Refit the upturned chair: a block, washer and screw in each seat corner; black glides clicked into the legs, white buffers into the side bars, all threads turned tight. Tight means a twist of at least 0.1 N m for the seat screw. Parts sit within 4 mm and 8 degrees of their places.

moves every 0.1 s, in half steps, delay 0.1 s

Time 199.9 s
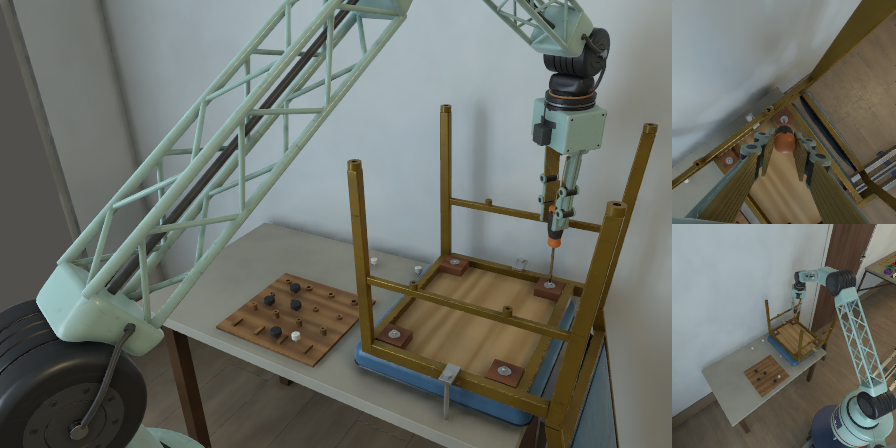C526 R606626514503600506521505402032e521490441

R501506504505584506500
R503506506504584507500
R504506504504584507500
R503506503505582506500
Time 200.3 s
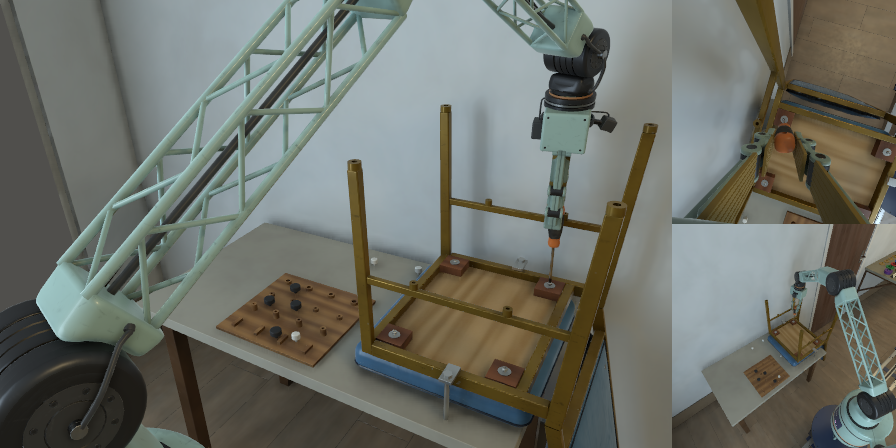C526 R606626516503600507453508412032e521490441

R503506503505582506500
R503506503505584506500
R506506503505584506500
R504506502505582506500
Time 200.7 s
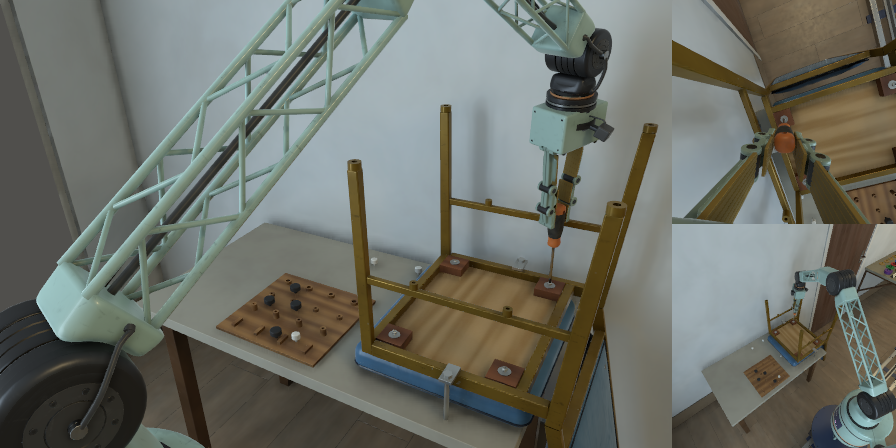C526 R606626516503600509410507457032e522490441

R506506500505580506500
R506506500505580506500
R504506499505580506500
R503506500503556503500
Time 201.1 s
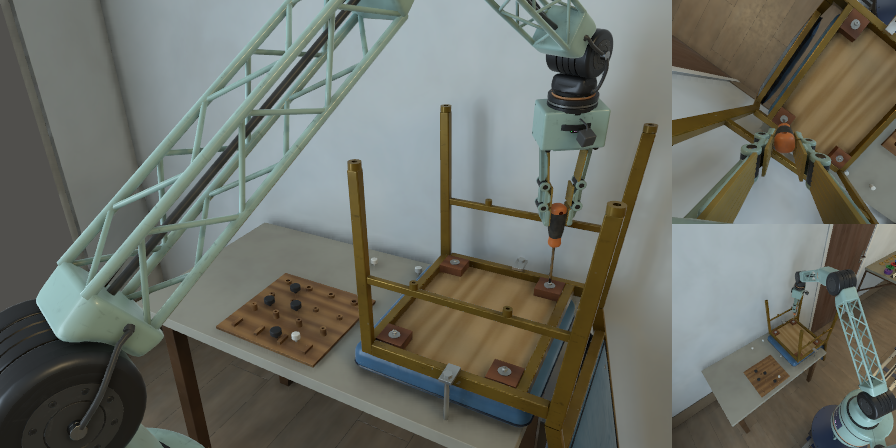C526 R608626516504599510401502516032e522490441

R500506500501524501500
R499506501500506500500
hold
hold
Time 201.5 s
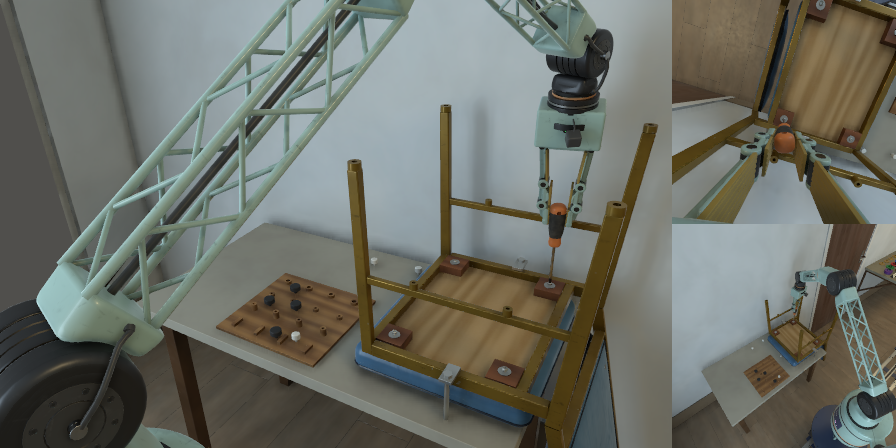C526 R608626516505599510408500540032e522490441

R500502500
R500496500
R500492500500490500500
R499490501499476499500
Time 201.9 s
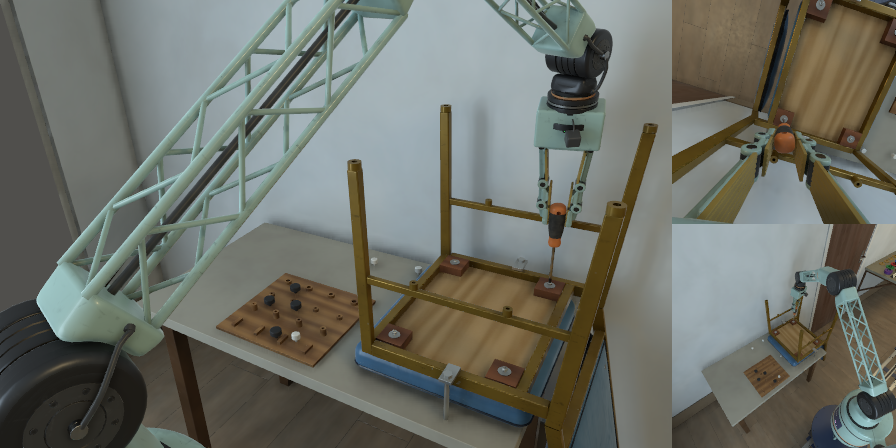C526 R608625516505599510408501540032e522490441

R497494500497462497500
R496498501497450497500
R496500501497438494500
R496500498497428494500
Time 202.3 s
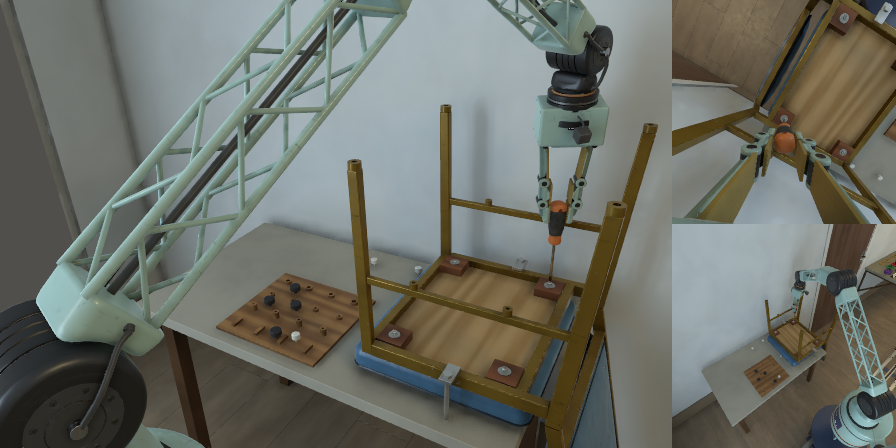C526 R607624516504599510401503513032e521489440

R494498497496422496500
R496500498496420496500
R496502498496422496500
R496500498496422493500
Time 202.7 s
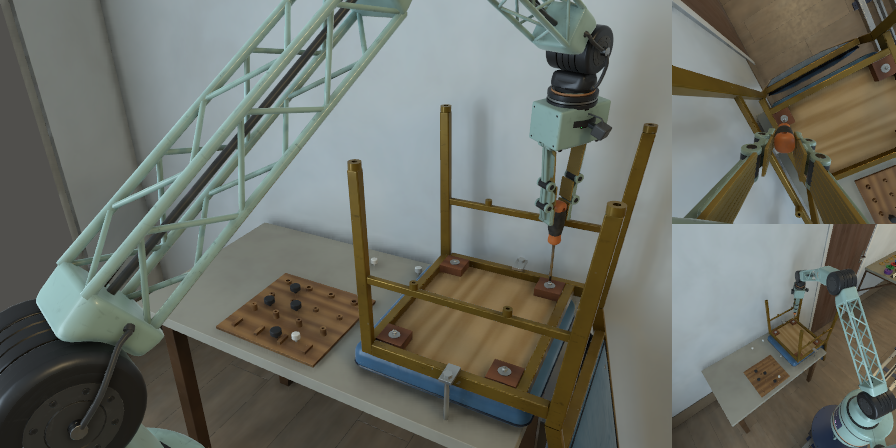C526 R606624516503600509410507456032e521490440

R497498497496422493500
R496500496495420494500
R497502494495420494500
R499500496496422496500
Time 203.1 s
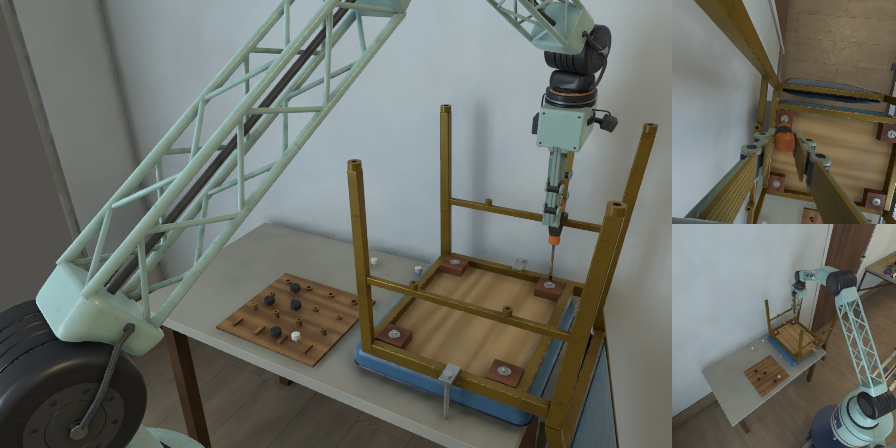C526 R606624516503600508452508413032e521489441

R500498494496422496500
R500500494495420494500
R500500494496420493500
R502500496496422493500
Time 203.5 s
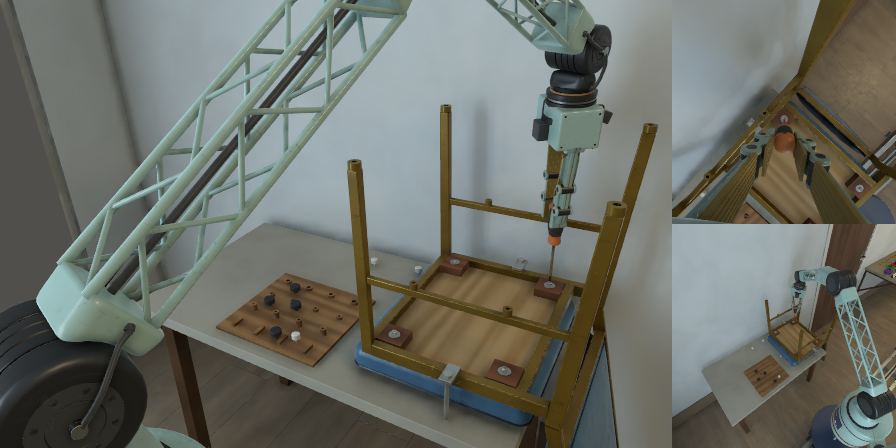C526 R606624514502600506511506401032e521490441

R502500496496422493500
R503500497495420494500
R504498496495420494500
R504500496496422496500
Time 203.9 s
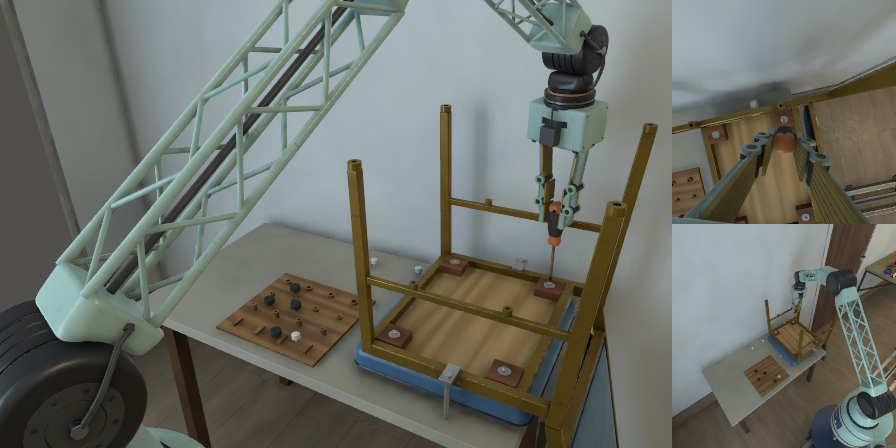C526 R606624514504600505566501425032e521489441

R504500496497422494500
R504500499496420493500
R504498499496420493500
R506498500496422493500
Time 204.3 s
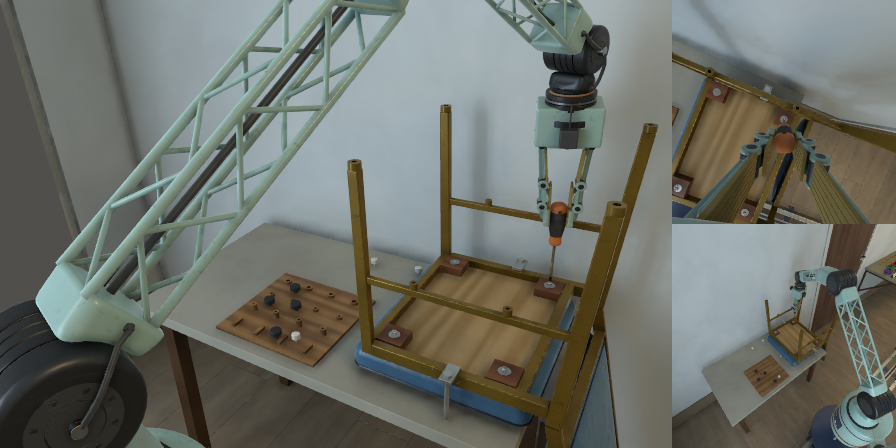C526 R607624513505600505597496476032e521489441

R506498500497422494500
R504500502496422496500
R504500502495420494500
R504500504496420493500
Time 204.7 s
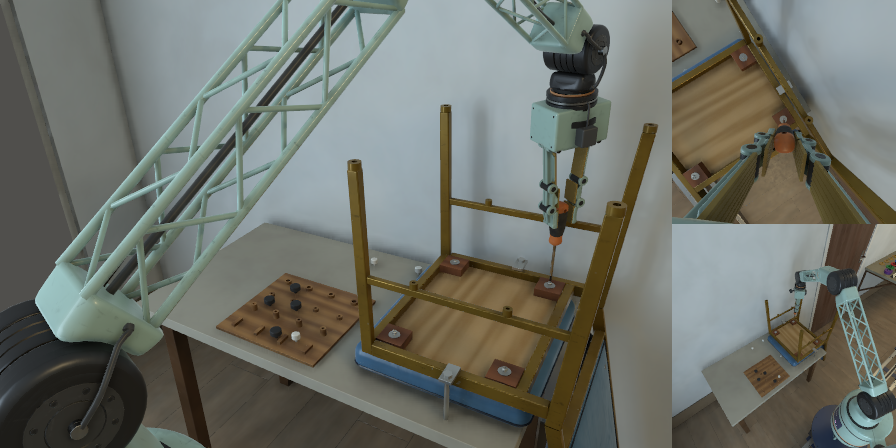C526 R608624513506600506593492536032e521488440

R504498504496422493500
R503500503497422494500
R501502504497420494500
R503504503497432494500
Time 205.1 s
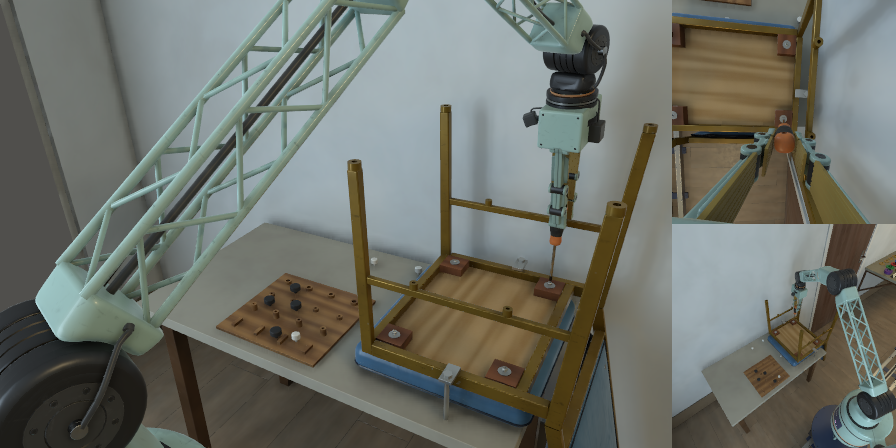C526 R609624514507600507555490583032e521488440

R501510501497464497500
R500512500500500500500
R499508499503534503500
R499506499504556504500
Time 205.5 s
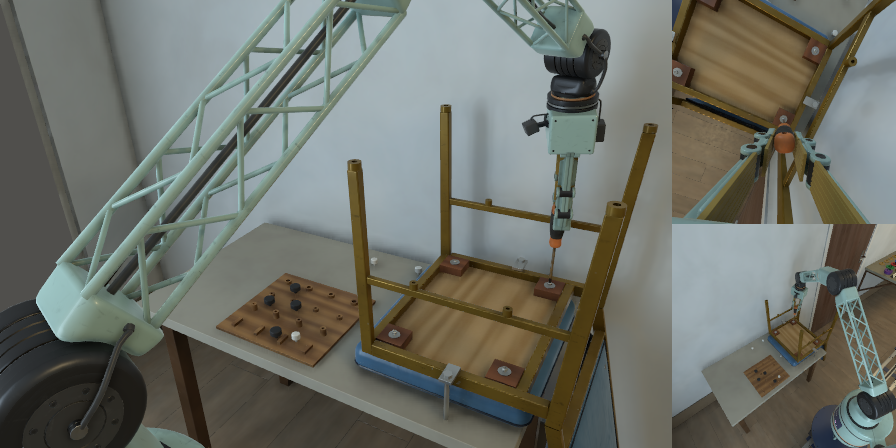C526 R609626514507599508529491595032e521489440

R497506497504570504500
R497506497504576504500
R497506497505580506500
R497506497505580506500
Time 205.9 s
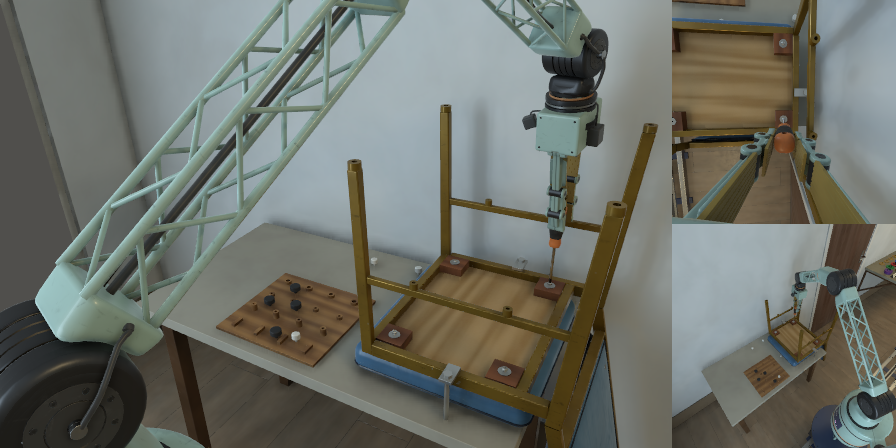C526 R608626513508600506571490570032e521489441

R496506498505580506500
R496506498505580506500
R496506501504580507500
R496506501505582506500
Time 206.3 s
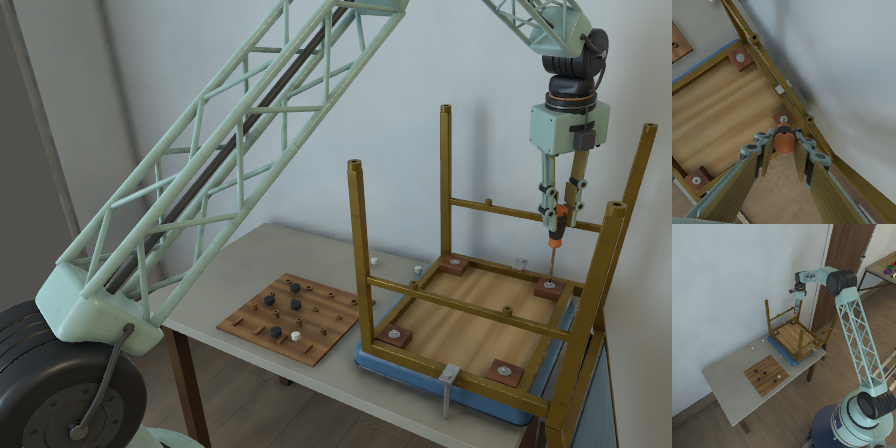C526 R608626513506600505598493517032e521489441

R496506501505584506500
R496506501505584506500
R497506503505584506500
R496506504505582506500
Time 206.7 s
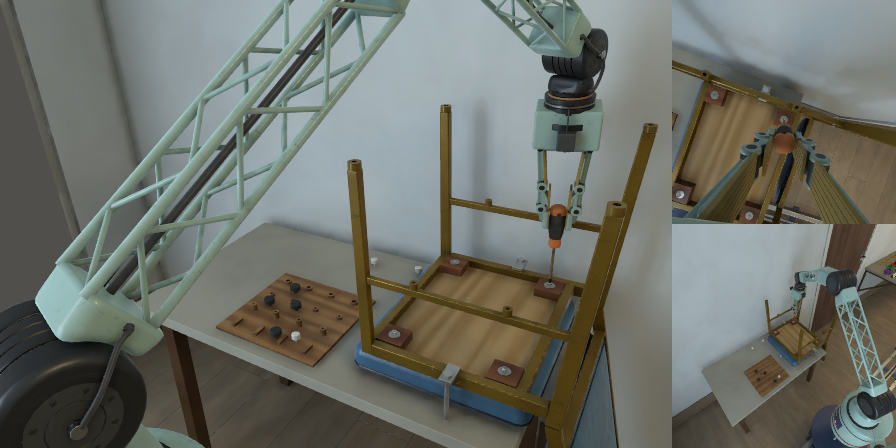C526 R606626513505600505590498457032e521489441

R497506506505582506500
R498506504504584507500
R498506504505584506500
R498506504505584506500
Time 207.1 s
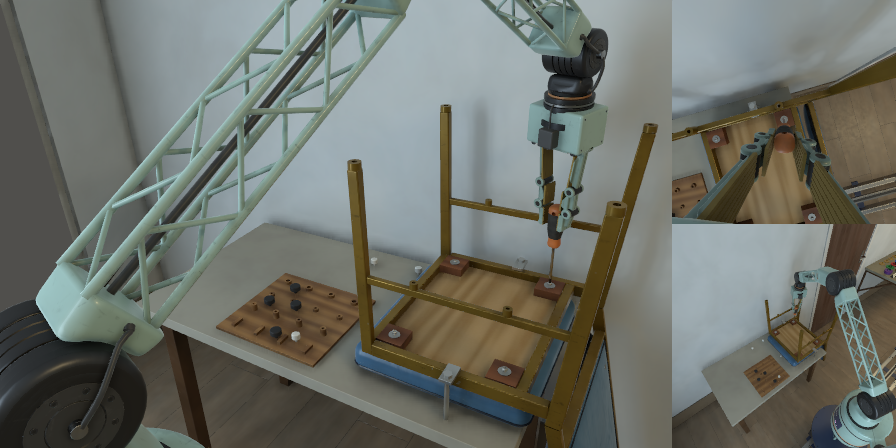C526 R606626514503600505548503412032e521490441

R500506506505584506500
R501506507504584507500
R501506504505582506500
R501506504505582506500
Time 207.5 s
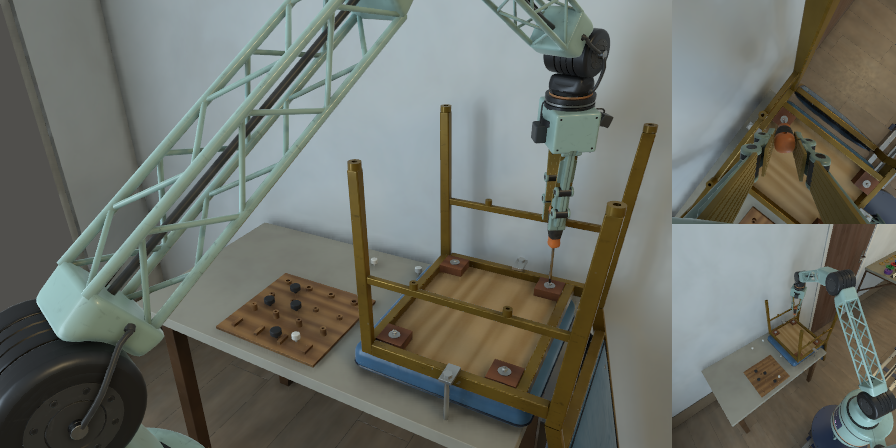C526 R606626515502600506487507401032e522491442

R503506503505584506500
R504506504505584506500
R503506503505584506500
R504506504505584506500
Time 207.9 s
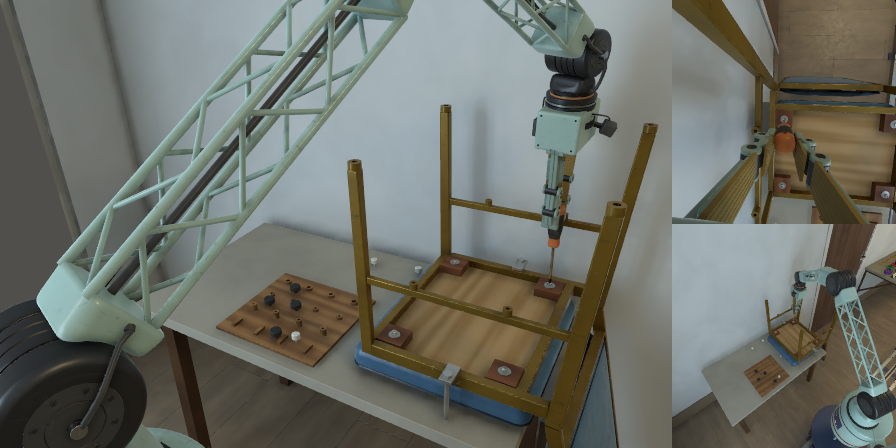C526 R606626516503600508431508428032e522490441

R506506503505582506500
R504506502505582506500
R504506502505582506500
R504506502504580504500
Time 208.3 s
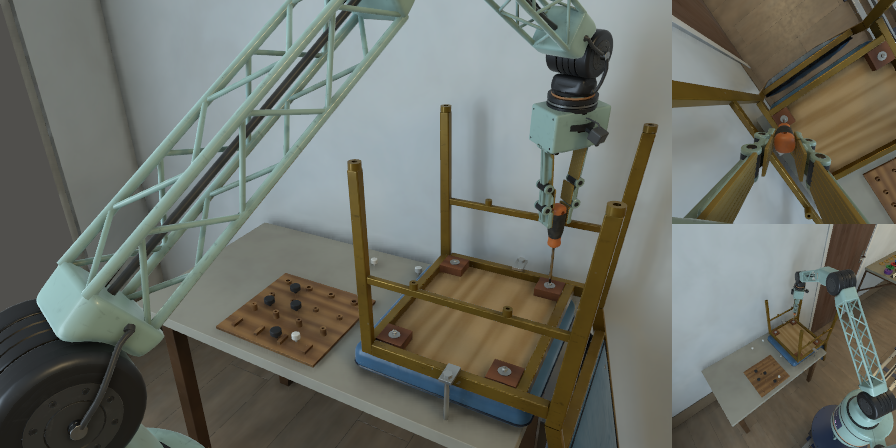C526 R607626516503599509402505482032e522490441

R506506500504580504500
R504506499504564504500
R501506499503534503500
hold
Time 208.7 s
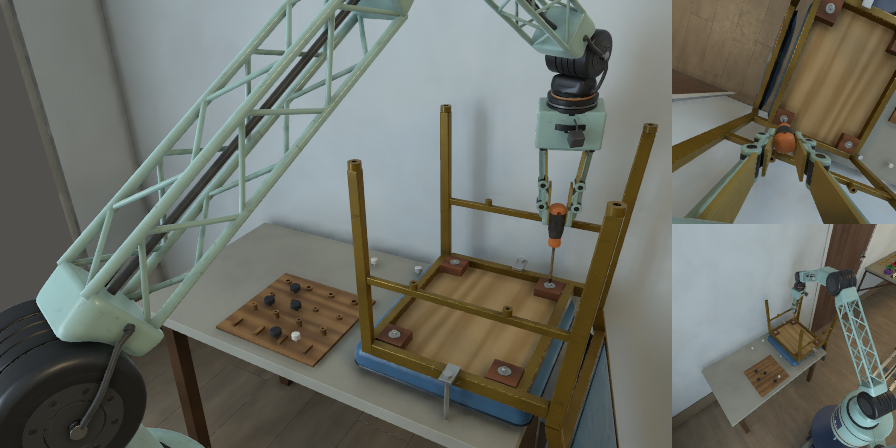C526 R608626516505599510407501536032e522490441

hold
R499500501
R500494500500498500500
R499490501500486500500
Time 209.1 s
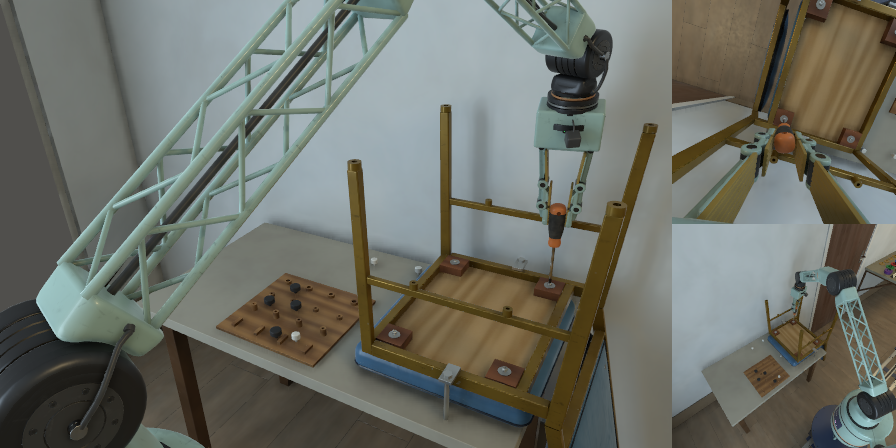C526 R608626516505599510408501540032e522490441

R499490501499474499500
R499496501497458497500
R496500501496446496500
R494500500497434494500
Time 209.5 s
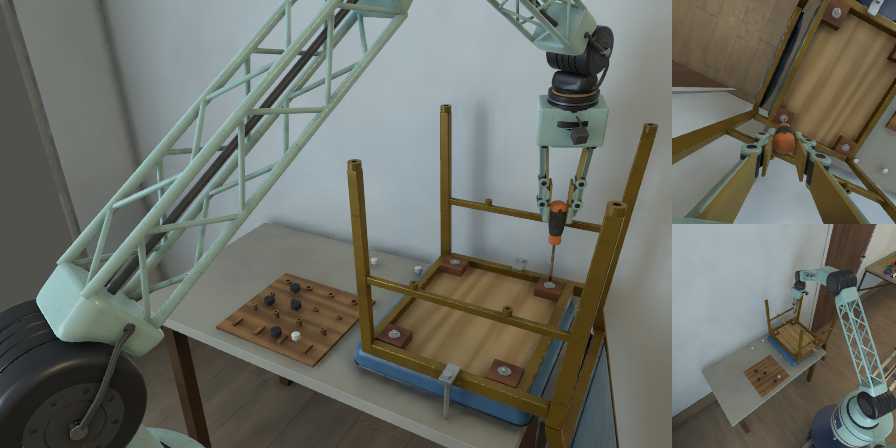C526 R608624517504599510402502521032e522490441

R494500500497426494500
R494498497496422496500
R494500497496420496500
R497500497496420496500
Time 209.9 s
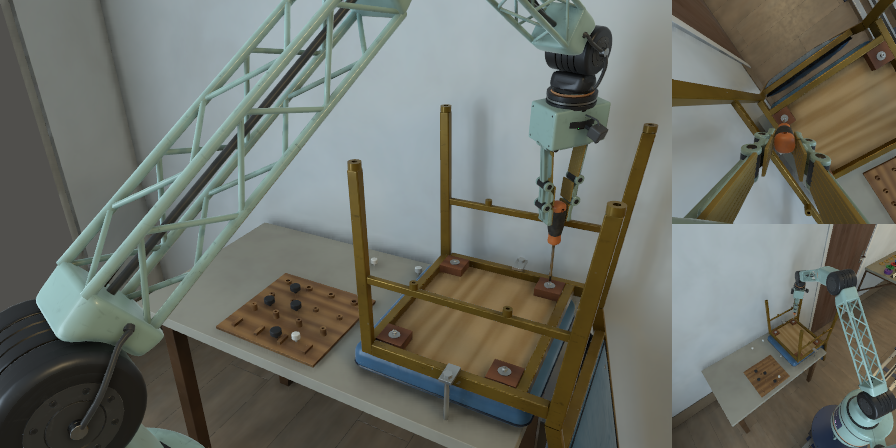C526 R607624516503600509406506467032e521489441

R497500497496422493500
R496502496496422493500
R496500496496422493500
R499500496495422494500
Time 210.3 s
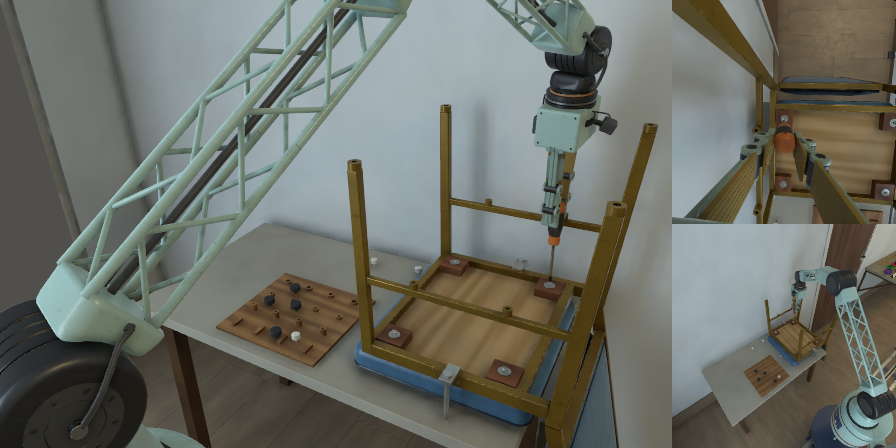C526 R606624516503600508442508419032e521489441

R499498496495420494500
R500500494495420494500
R500500494496420496500
R500500494496422496500
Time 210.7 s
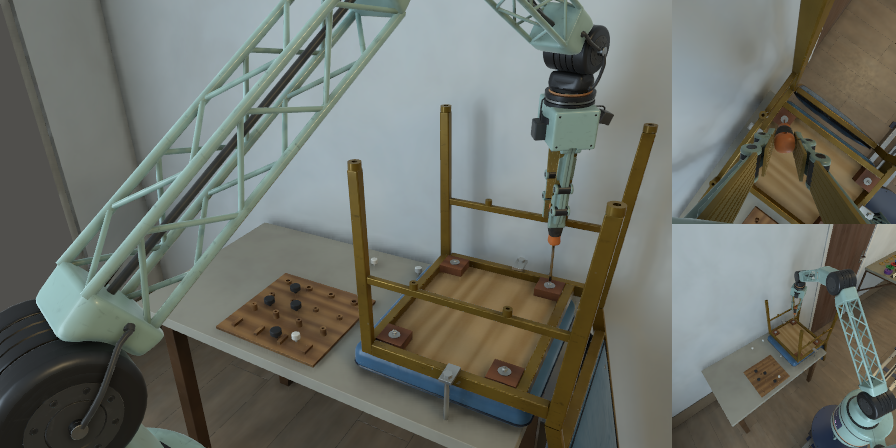C526 R605624515503600506500506400032e521489441

R502500493495422494500
R503500494496422493500
R503500497496420493500
R503498497496420493500
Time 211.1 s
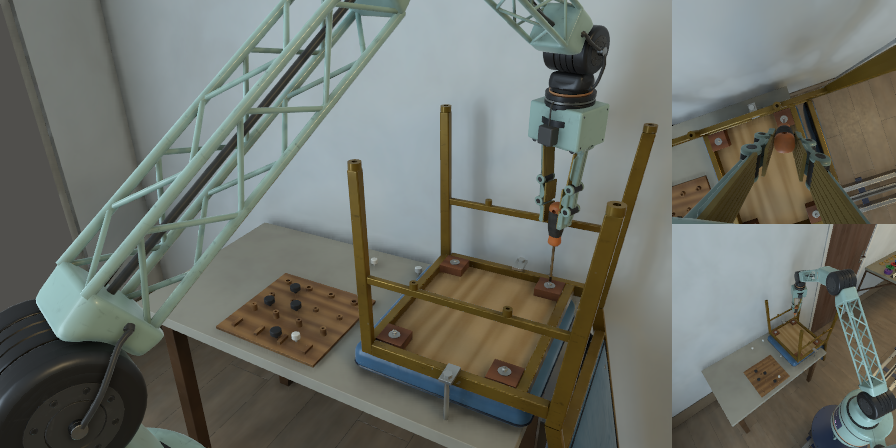C526 R606625513504600505557502418032e521489441

R506500497495420494500
R506500497495422494500
R504500499497422494500
R504498499497420494500
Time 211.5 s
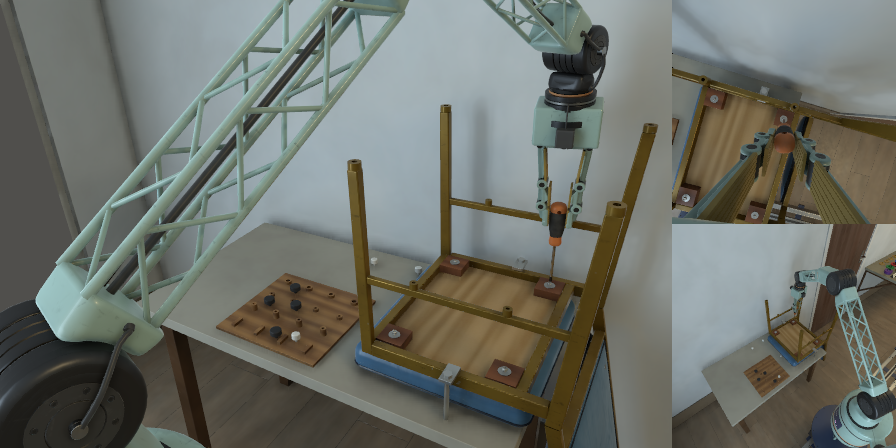C526 R607625513505600505591497459032e521489441

R506498500496420493500
R506500500496422493500
R504498502496422493500
R504498502497422494500
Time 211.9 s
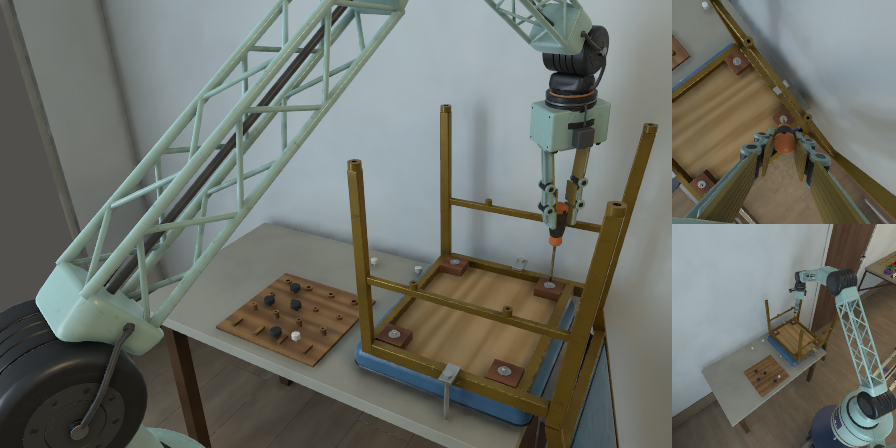C526 R608625513507600506596492526032e520488440

R504500504496420496500
R504500504495420494500
R504502504496420493500
R503500503496422493500
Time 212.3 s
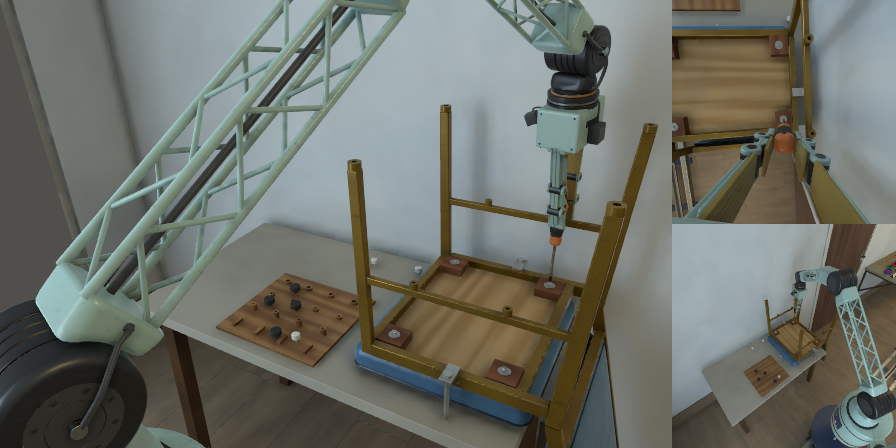C526 R609625514507600507564491577032e521489440

R503504503499442496500
R500512503
R500514500501510501500
R499506499503540503500
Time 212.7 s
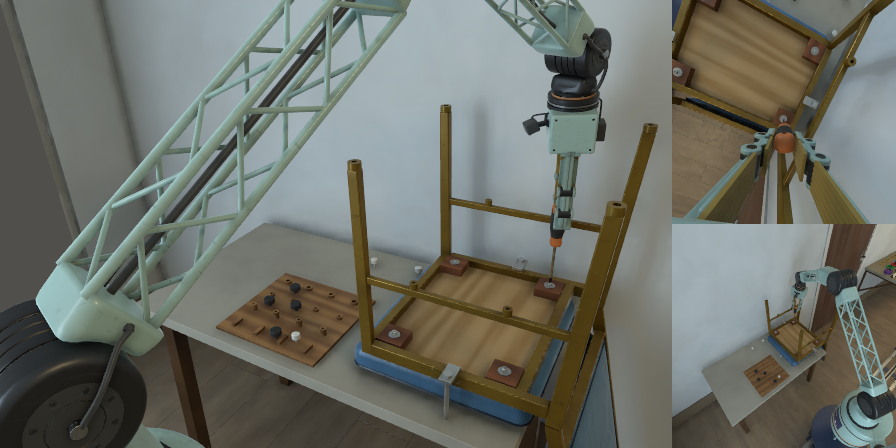C526 R609626514507599508527491596032e521489440

R497506497504562504500
R497506497504574504500
R497506497504578504500
R497506497505578506500
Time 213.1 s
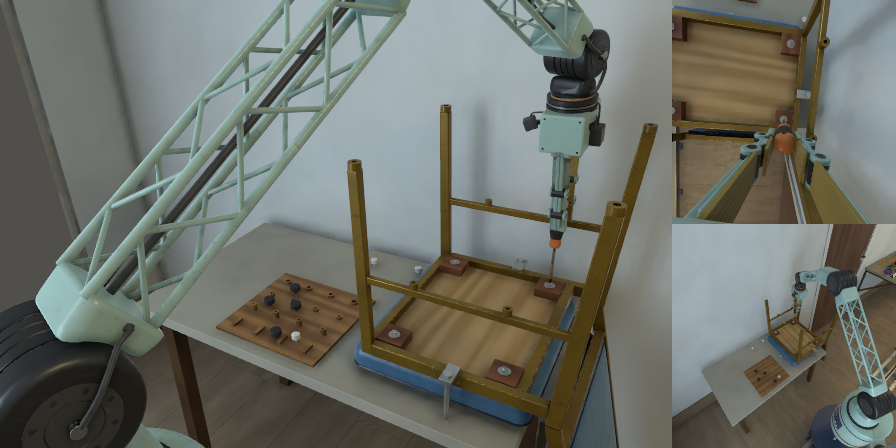C526 R609626513507600507563490577032e521489440

R497506497505580506500
R496506498505580506500
R494506500504580504500
R494506500505582506500
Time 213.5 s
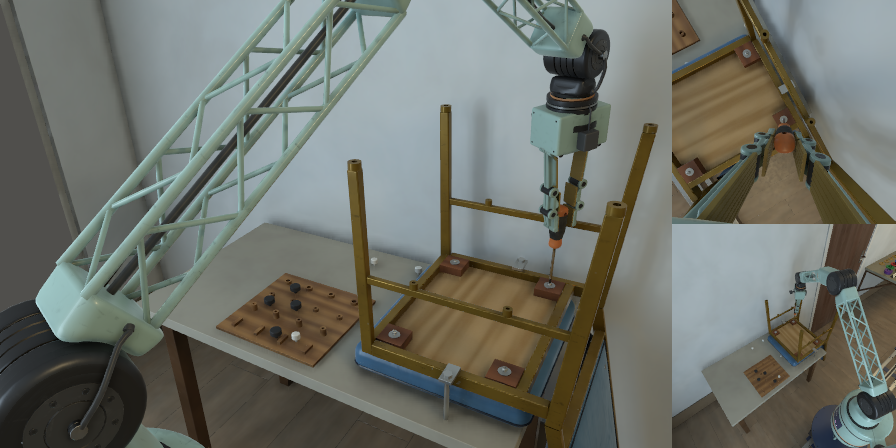C526 R608626513506600506596492528032e521489440

R496506501505582506500
R496506501505582506500
R496506501505584506500
R497506503505584506500
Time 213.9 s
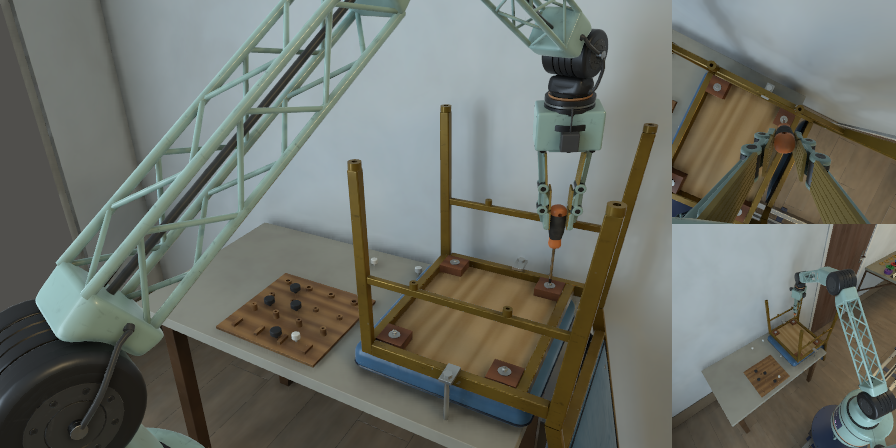C526 R607626513505600505594497467032e521489441

R497506503504584507500
R497506506504584507500
R496506504505584506500
R498506504505582506500
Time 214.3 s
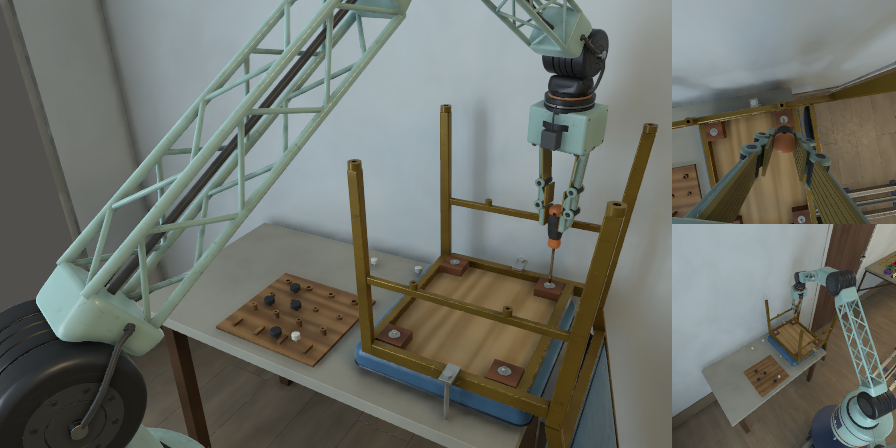C526 R606626514504600505557502418032e521490441

R500506506505582506500
R501506507504584507500
R500506506505584506500
R501506504505584506500
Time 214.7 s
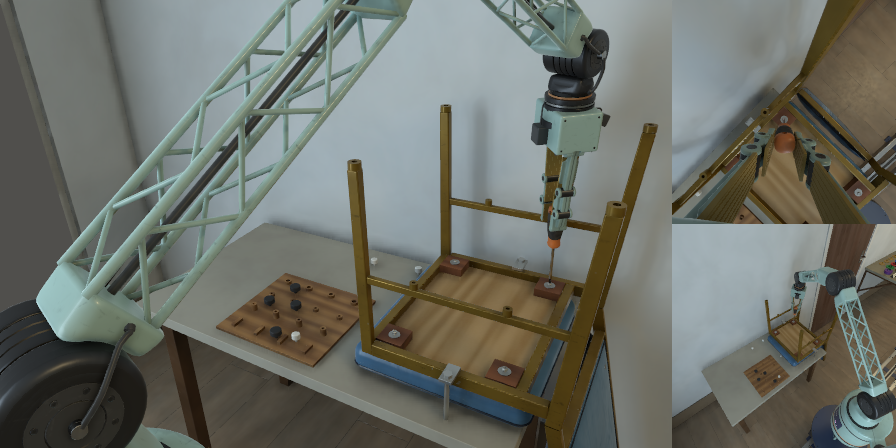C526 R605626515503600506498506400032e522490442

R503506503505584506500
R504506504505584506500
R503506503505584506500
R503506503505584506500
